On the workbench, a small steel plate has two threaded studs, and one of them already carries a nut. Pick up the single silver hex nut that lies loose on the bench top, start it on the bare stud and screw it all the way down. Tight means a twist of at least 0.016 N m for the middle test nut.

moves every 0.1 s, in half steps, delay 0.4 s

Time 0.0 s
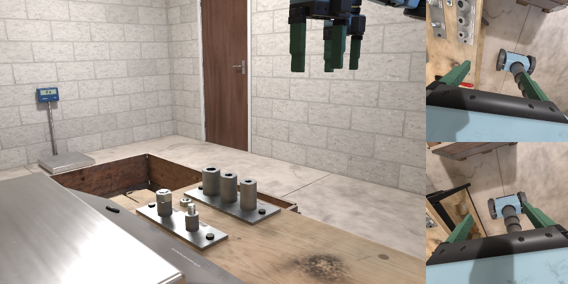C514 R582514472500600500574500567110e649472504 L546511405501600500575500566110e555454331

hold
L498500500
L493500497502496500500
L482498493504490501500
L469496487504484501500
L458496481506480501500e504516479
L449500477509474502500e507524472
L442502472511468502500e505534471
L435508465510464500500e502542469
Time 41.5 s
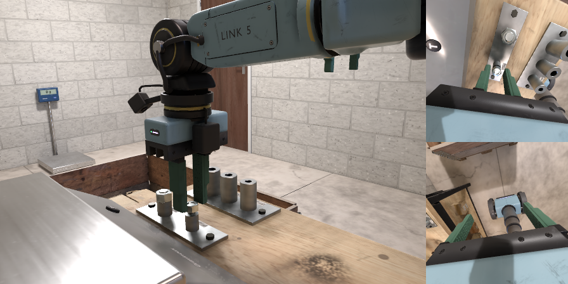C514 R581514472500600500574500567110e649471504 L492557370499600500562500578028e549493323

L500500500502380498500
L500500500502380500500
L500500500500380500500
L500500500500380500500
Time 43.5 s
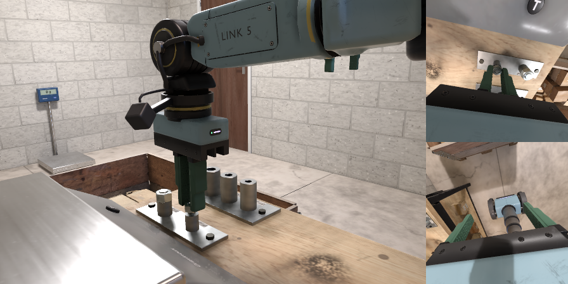C514 R582514472500600500574500567110e649471504 L492557370500600500456500590018e549493323

L496500503500620502500
L496500503500620502500
L496500503500620502500
L496500503500620502500
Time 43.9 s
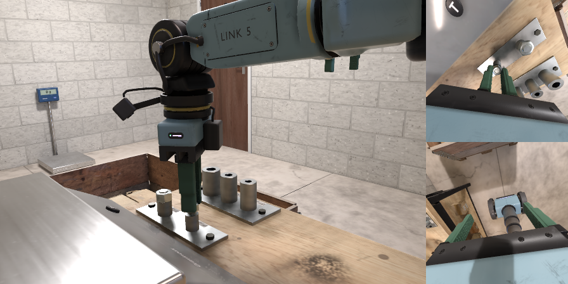C514 R582514472500600500574500567110e649471504 L492557370500600499544500590018e549493323

L499500504500620502500
L499500504500620502500
L499500504500620502500
L499500504500622502500
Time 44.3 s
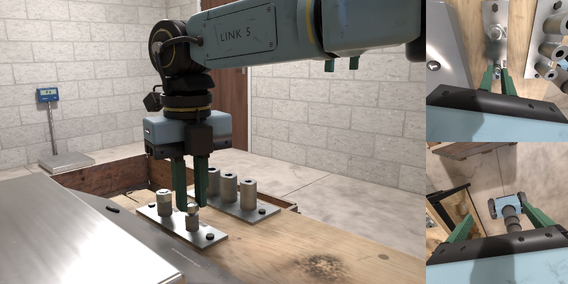C514 R582514472500600500574500567110e649471504 L492557370501600500594499533018e549494323

L499498504500622502500
L498498502500620502500
L500498502500620502500
L500498502500620502500
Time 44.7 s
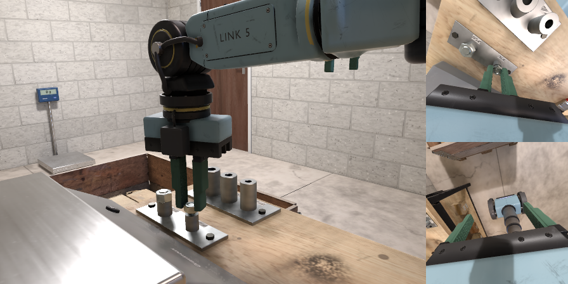C514 R581514472500600500575500567110e649471504 L492557370501600499585499447018e549494323

L500498502500612500500
L500498502500572500500
hold
L500498502500504500500
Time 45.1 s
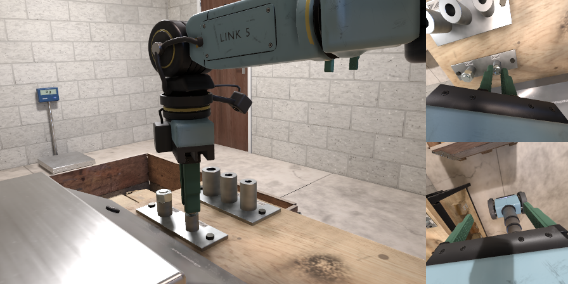C514 R581514472500600500575500567110e649471504 L492557370500600500511500401018e549493323

hold
hold
L500498502500466500510
L500498502502432500500
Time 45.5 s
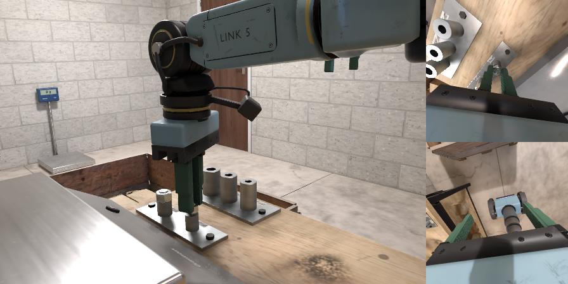C514 R581514472500600500575500567110e649471504 L492557370500600500458500409018e549494323

L500500500502406500500
L500502498500388498500
L500502500500382498500
L500500500500380500500
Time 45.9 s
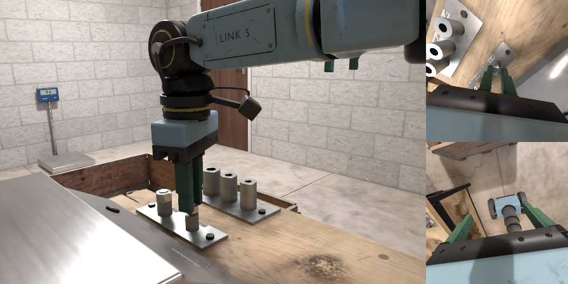C514 R581514472500600500574500567110e649471504 L492557370500600500467500406021e549494323

L500500500500380500500
L500500500502380500500
L500500500502380500500
L500500498502380498500
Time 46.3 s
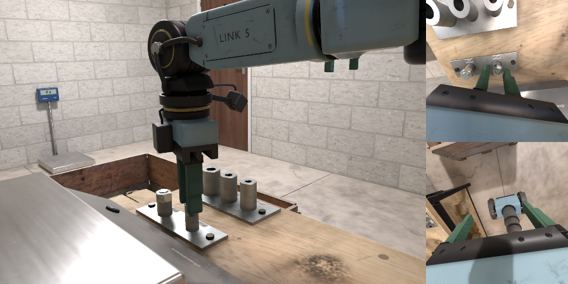C514 R581514472500600500574500567110e649471504 L492557371501600500543500410028e549494323

L500500500502380498500
L500500500502380500500
L500500500500380500500
L500500500500380498500
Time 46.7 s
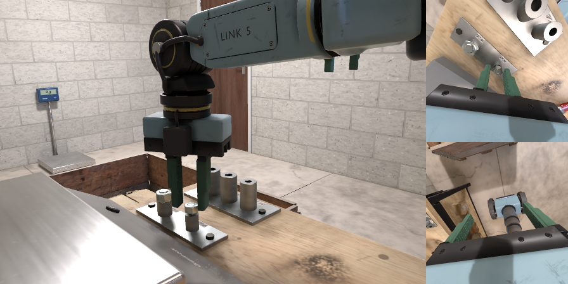C514 R581514472500600500575500567110e649471504 L492557370500600500599500488028e549493323

L500500502502380498500
L500500500502380500500
L500500498500380500500
L502500500502380500500
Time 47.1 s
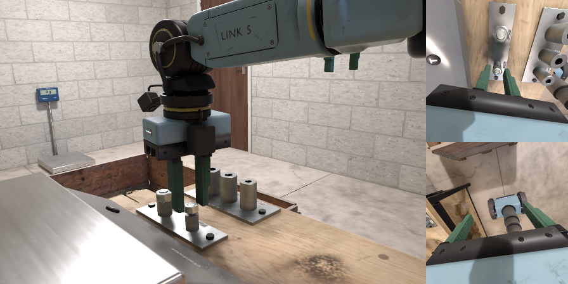C514 R582514472500600500575500567110e649471504 L492557370499600500578501562028e549493323

L500500500502380500500
L500500500502380498500
L500500502502380498500
L500500500500380500500
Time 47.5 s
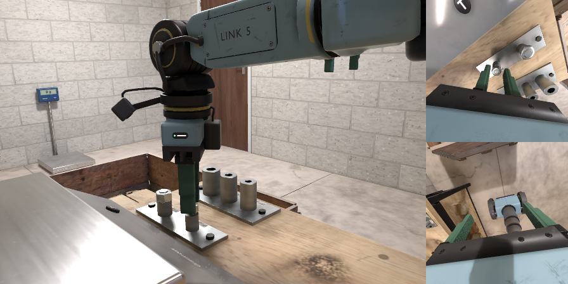C514 R582514472500600500575500567110e649471504 L492557370500600500500500600028e549493323

L500500500500380500500
L500500500502388500500
L500500500502428500500
hold
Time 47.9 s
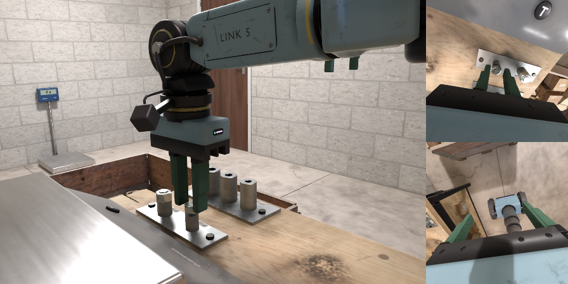C514 R581514472500600500574500567110e649471504 L492557370500600500422500562028e549494323

L500500500
hold
L500500500500506500485
L500500500500532500500
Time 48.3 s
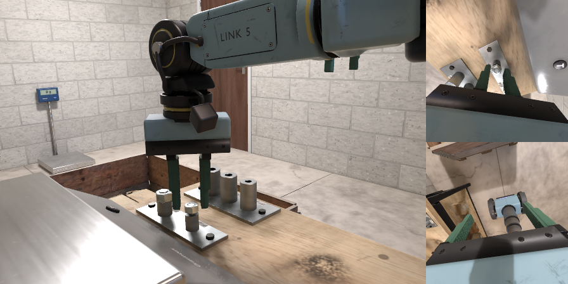C514 R581514472500600500574500567110e649471504 L492557370500600500400500491028e549493323

L500500500498562500500
L498500500498592500500
L498500500500610502500
L498500500500618502493
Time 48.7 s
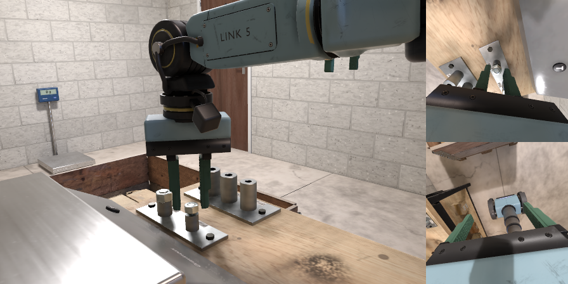C514 R581514472500600500574500567110e649471504 L492557370500600500400500492026e549493323

L496500501498620502504
L496500501498620502500
L496500501500620502500
L496500501500620502500
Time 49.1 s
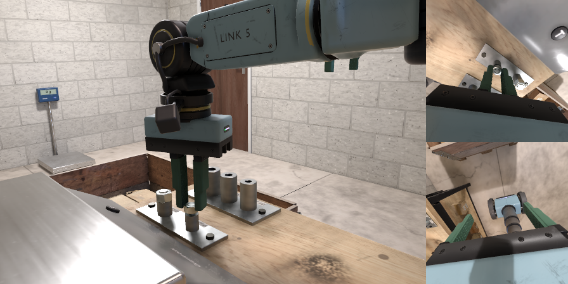C514 R582514472500600500574500567110e649471504 L492557370500600500421500562018e549493323

L496500503500620502500
L496500503500620502500
L496500503500620502500
L496500503500620502500
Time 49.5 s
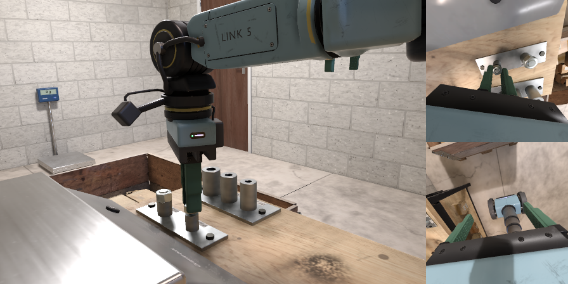C514 R582514472500600500574500567110e649471504 L492557370500600500499500600018e549493323

L497500505500622502500
L497500505500620502500
L497500505500620502500
L497502505500620502500
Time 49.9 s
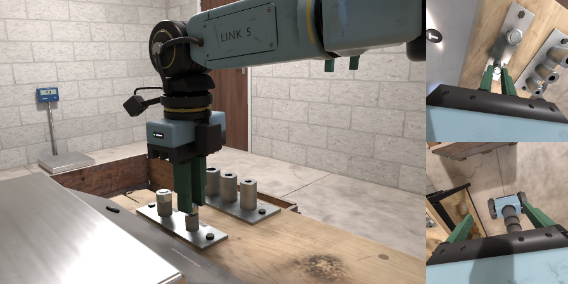C514 R582514472500600500574500567110e649471504 L492557370501600500570500571018e549493323

L499502504500620502500
L499502504502620502500
L499502504502620502500
L499502504500620502500
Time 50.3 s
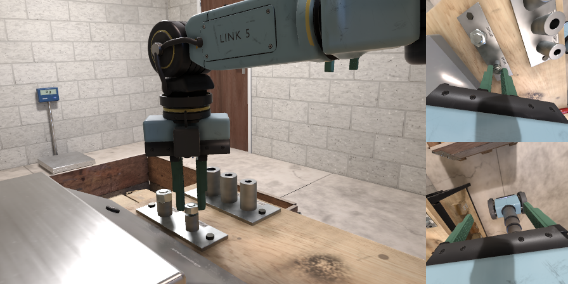C514 R582514472500600500574500567110e649471504 L492557370501600500599499489018e549494323

L499502504500620502500
L500502502500620502500
L500502502500612502500
L500502502500572500500
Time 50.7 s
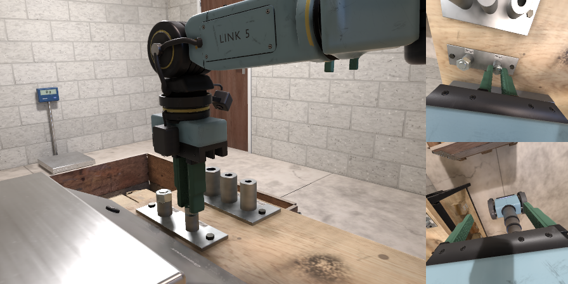C514 R582514472500600500575500567110e649471504 L492557370501600500544500410018e549494323

hold
L500502502500504500500
hold
L500502502500494500510
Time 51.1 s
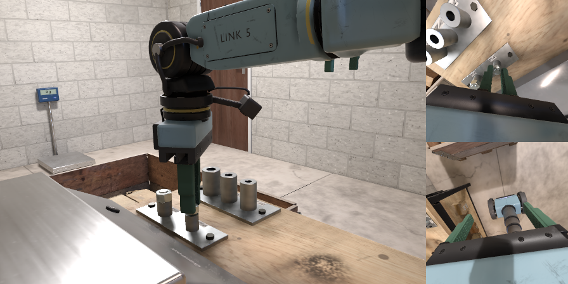C514 R582514472500600500575500567110e649471504 L492557370500600500463500407018e549494323

L500502502502466500500
L500502502502434500500
L500502502502406498500
L500502502502388498500
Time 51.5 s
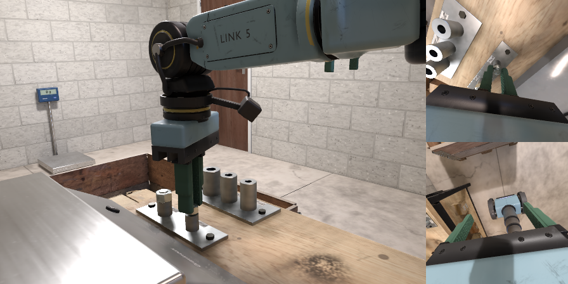C514 R582514472500600500574500567110e649471504 L492557370500600500459500409018e549494323

L500502502502380500500
L500500500500380500500
L500498500500380498500
L500500500502380498500
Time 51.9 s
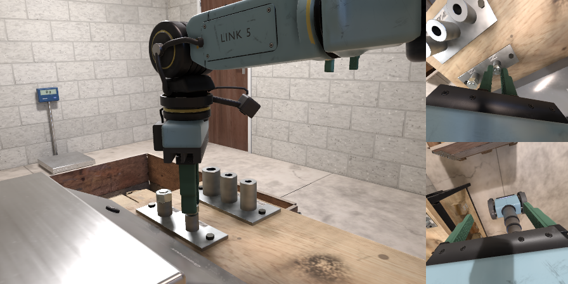C514 R582514472500600500574500567110e649471504 L492558370500600500511500401026e549494323

L500500498502380500500
L500500500500380500500
L500500500500380500500
L500500500502380500500
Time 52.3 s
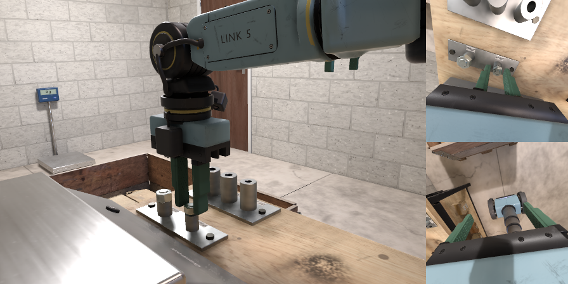C514 R582514472500600500574500567110e649471504 L492558371500600500578500438028e549494323

L500500500502380500500
L500500500502380498500
L500500500502380498500
L500500500502380500500
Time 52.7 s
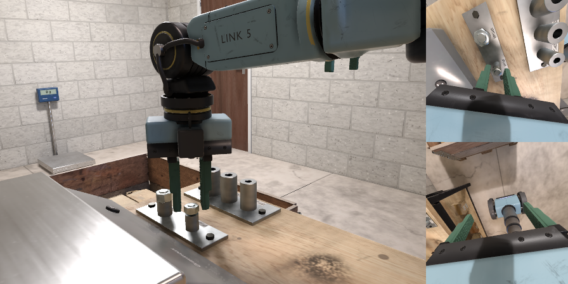C514 R582514472500600500574500567110e649471504 L492558370500600500597500523028e549493323

L500500500500380500500
L500500500502380498500
L500500500502380500500
L500500500500380500500
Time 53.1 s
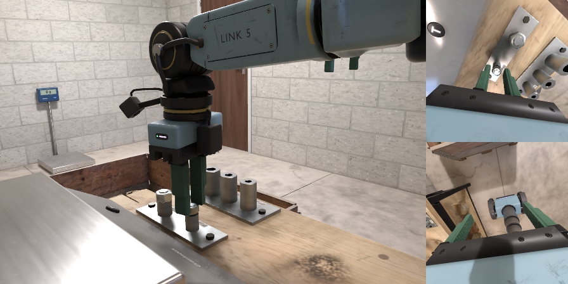C514 R581514472500600500574500567110e649471504 L492558370500600500532500595028e549493323

L502500500502380500500
L500500500502380500500
L500500500502380498500
L500500502502388498500
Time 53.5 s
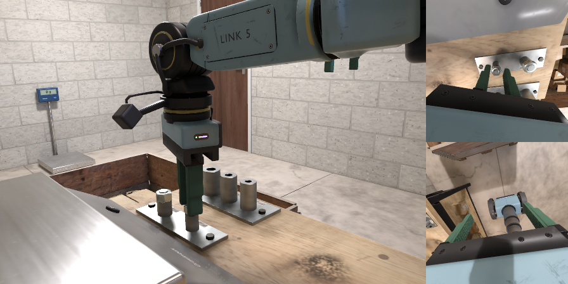C514 R581514472500600500574500567110e649471504 L492558370500600500456500590028e549493323

L500498500500430500500
hold
L500500500500496500500
hold
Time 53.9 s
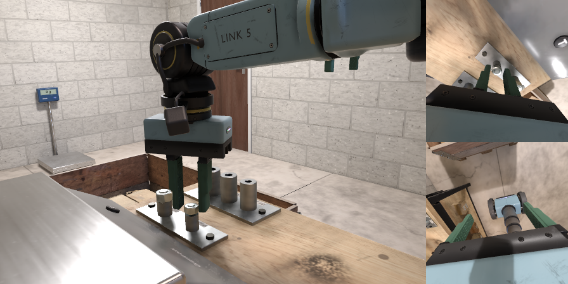C514 R582514472500600500574500567110e649471504 L492558370500600500402500521028e549494323

hold
L500500498500534500485
L500500498500570500500
L500500500498594502500
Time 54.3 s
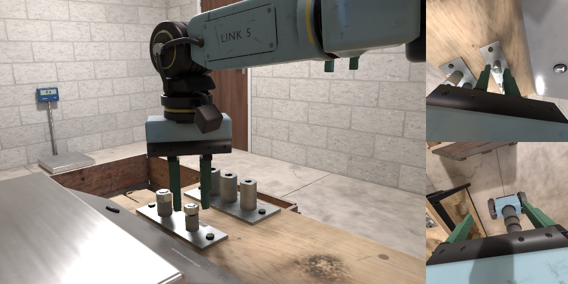C514 R582514472500600500575500567110e649471504 L492558370500600500401500490028e549494323

L498500500498610502500
L498500500498618500500
L498500500500620500500
L498500500500620502490
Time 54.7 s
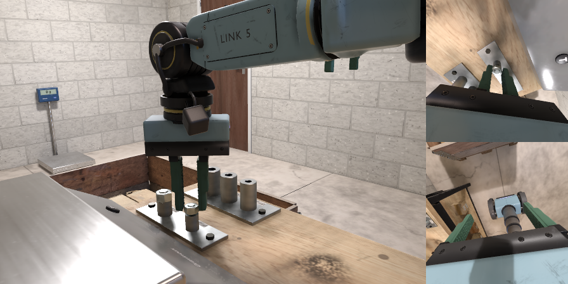C514 R582514472500600500575500567110e649471504 L492558370500600500401500515021e549494323

L498500500500620502500
L498500500498620502500
L496500501498620502500
L496500503498620502500
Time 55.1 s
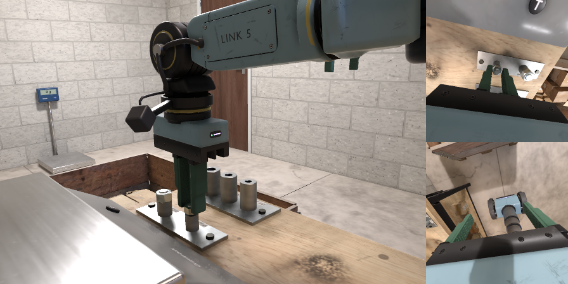C514 R582514472500600500574500567110e649471504 L492558370500600500446500584021e549493323

L496500503498620502500
L496500503500620502500
L498500502500620502500
L498500502500620502500
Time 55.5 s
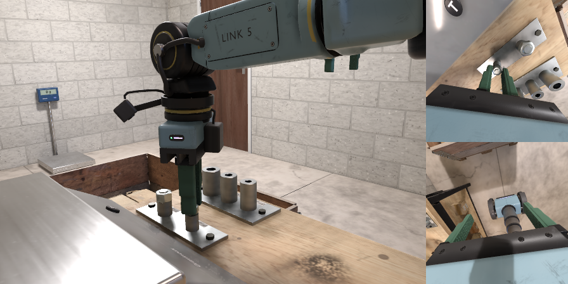C514 R582514472500600500574500567110e649471504 L492558370500600500533500595021e549493323

L498500502498620502500
L498500502498620502500
L498500502500620502500
L498500502500620502500
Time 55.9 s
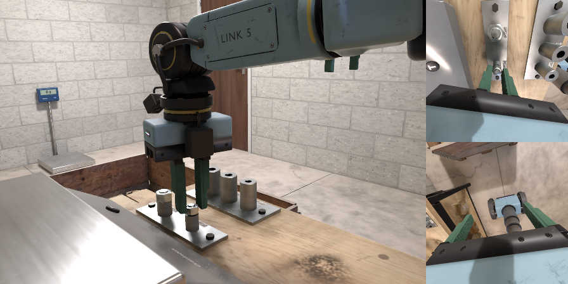C514 R582514472500600500574500567110e649471504 L492558370500600500594500533021e549493323

L498500502500620502500
L498500502500620502500
L500500502500620502500
L500500502500620502500
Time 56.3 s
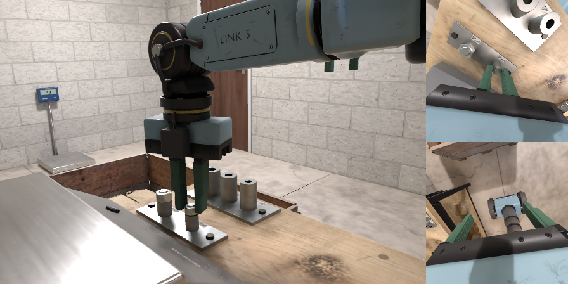C514 R582514472500600500574500567110e649471504 L492558370501600500578500438021e549494323

L500500502500612500500
L500500502500570500500
L500500502500526500500
hold
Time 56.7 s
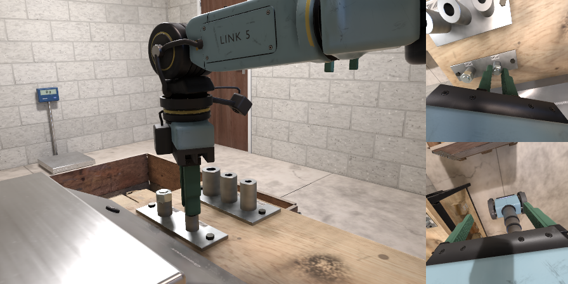C514 R581514472500600500574500567110e649471504 L492558370500600500511500401021e549494323

hold
L500500500500474500510
L500500500500446500507
L500500502500416500500
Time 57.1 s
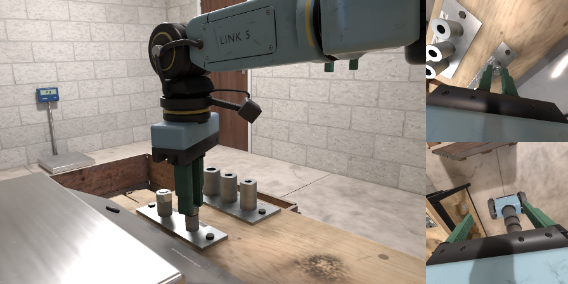C514 R582514472500600500574500567110e649471504 L492558370500600500458500409021e549494323

L500500500502394500500
L500500500502382500500
L500500500500380498500
L500500500500380498500
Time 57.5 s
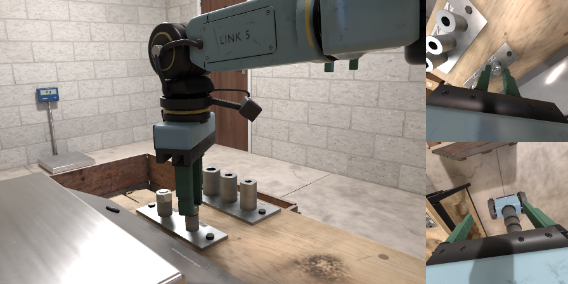C514 R582514472500600500574500567110e649471504 L492558370500600500476500403028e549494323

L500500498502380500500
L500500498502380500500
L500500500500380500500
L500500502500380498500
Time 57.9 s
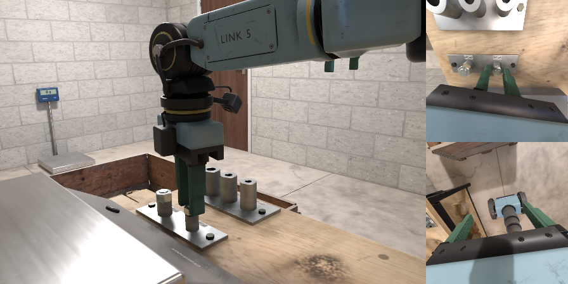C514 R582514472500600500575500567110e649471504 L492558370500600500556500417028e549494323

L500500502502380498500
L500500500502380500500
L500500498500380500500
L500500500502380500500
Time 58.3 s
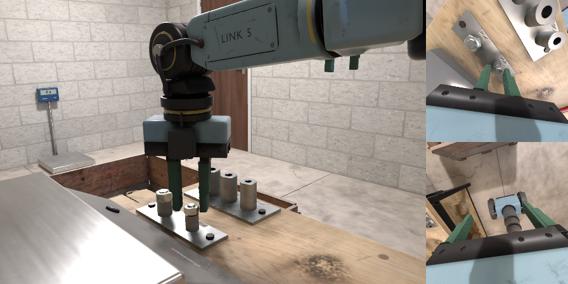C514 R582514472500600500575500567110e649471504 L492558370500600500600500493028e549493323

L500500500502380500500
L500500500502380498500
L500500502502380498500
L500500500500380500500
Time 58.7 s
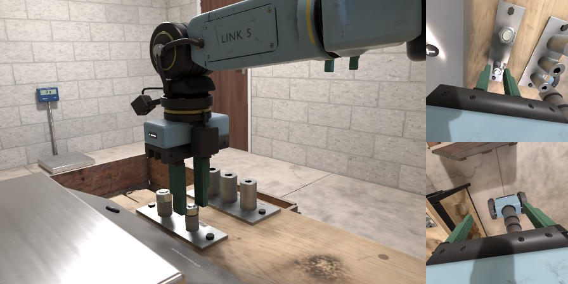C514 R582514472500600500574500567110e649471504 L492558370500600500559500581028e549493323

L500500498500380500500
L500500500502380500500
L500500500502388500500
L500500500500430500500
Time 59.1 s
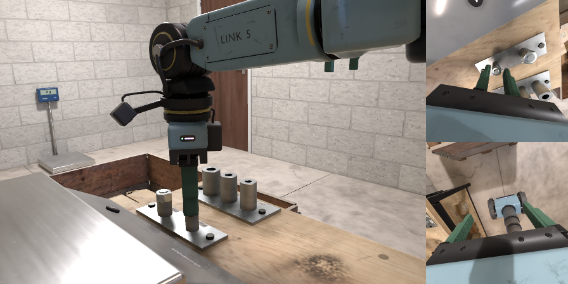C514 R581514472500600500574500567110e649471504 L492558370500600500474500597028e549494323

L500500500500474500500
hold
hold
L500500500500532500486
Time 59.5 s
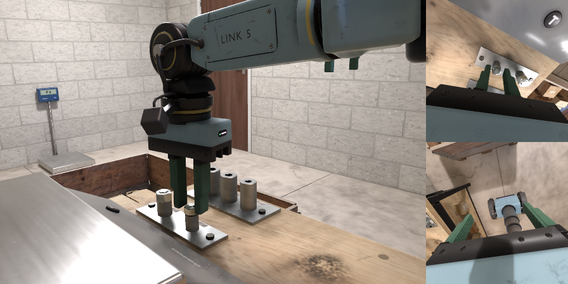C514 R581514472500600500574500567110e649471504 L492558370500600500414500552028e549493323

L500500500500568500500
L500500500500594500500
L498500500498612500500
L498500500498618502500
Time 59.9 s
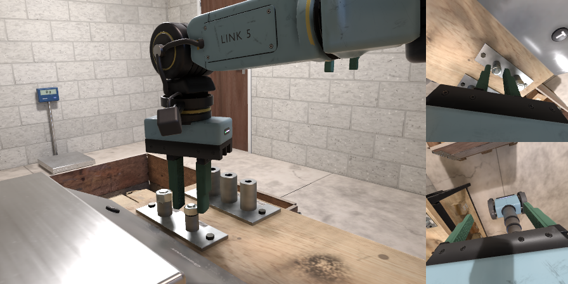C514 R582514472500600500575500567110e649471504 L492558370500600500410500544027e549493323

L498502502500620502493
L498502502500620500500
L498502502500620500504
L498502502500620502500
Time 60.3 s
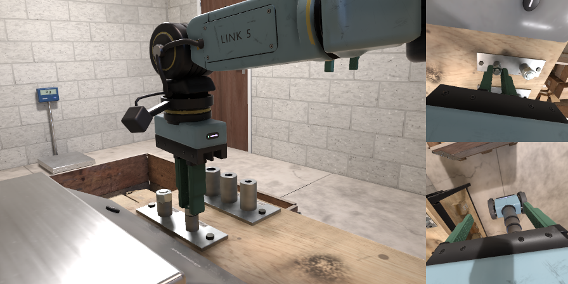C514 R582514472500600500575500567110e649471504 L492558370500600500453501588018e549494323

L498502502498620502500
L498502502498620502500
L498502502500620502500
L498502502500620502500
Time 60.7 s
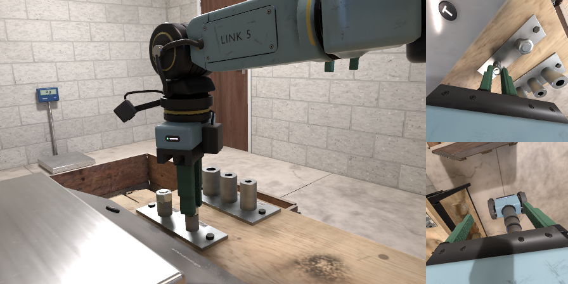C514 R582514472500600500574500567110e649471504 L492558370500600500540500592018e549494323

L498502502498620502500
L498502502498620502500
L498502502500612500500
L498502502500570500500
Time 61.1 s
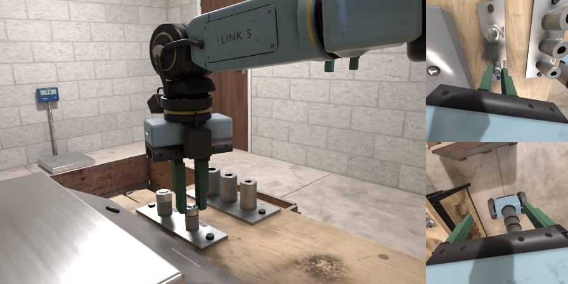C514 R582514472500600500574500567110e649471504 L492558370500600500599500515018e549493323

L498502502500526502500
hold
hold
L498502502500532500500
